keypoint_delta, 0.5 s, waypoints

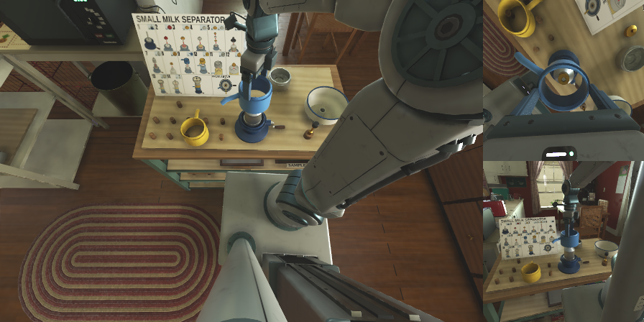R 44 411 414, 0 100 0, 50 0 86, 99. Base. Head 3 69. Camera 678, 0 93 36, 100 0 0

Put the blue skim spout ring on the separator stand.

R499590499504499508495499494 B500500500
